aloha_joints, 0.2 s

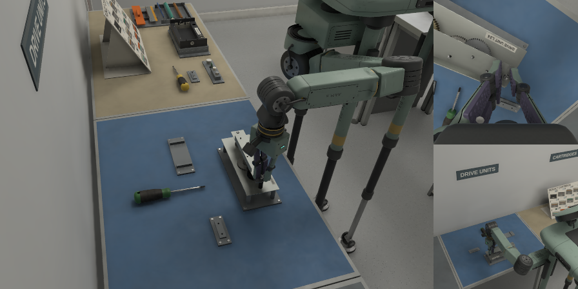R joints -111 109 82 110 69 91 -27, 495 359 103, 0 0 -100, -44 90 0, 13. Torso joints 590. Base. Camera 831 999 814, -23 -72 -66, -96 28 2
[-1.944, 1.908, 1.429, 1.921, 1.205, 1.584, -0.464, 0.11, 0.590, 0.000, 0.000, 0.000]

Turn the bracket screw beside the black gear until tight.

[-1.937, 1.909, 1.432, 1.925, 1.205, 1.579, -0.961, 0.11, 0.590, 0.000, 0.000, 0.000]
